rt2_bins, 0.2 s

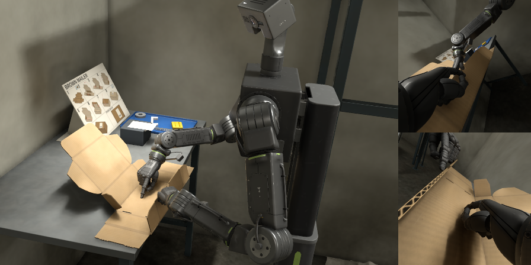R 429 -65 860, 1 17 -98, 38 91 16, 0, tips 28 65 79, 23 92 103, 4 34 54, -8 31 50, -19 32 45. L 324 57 894, 21 -40 -89, -49 74 -46, 0, tips 27 -66 79, 26 -92 102, 4 -33 54, -8 -31 50, -18 -32 46. Base. Camera 82 1271 1699, 12 -91 -39, -98 -16 7

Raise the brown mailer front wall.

0 128 128 128 128 128 128 255 128 128 128 130 127 127 128 128 128 128 128 128 128 128 128 111 134 127 117 118 120 255 128 128 128 128 127 128 128 128 128 128 128 128 128 128 128 128 128 128
